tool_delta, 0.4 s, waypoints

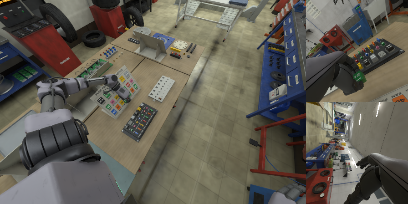R 508 493 -139, 95 30 -3, 19 -51 84, 96, tips 15 -12 123, 26 105 124, 5 106 125, -16 106 122, -40 102 103. L -235 768 440, 1 100 1, -90 0 43, 22, tips 15 -28 124, 22 -65 125, 5 -65 125, -12 -42 56, -28 -40 51. Base. Camera 1763, 0 87 49, 100 0 0

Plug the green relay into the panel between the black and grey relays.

R501500500500500500500t500500500r500500500 L500501499500500500485t503474491i499514496m500513495r500500501l500500501 B495468525
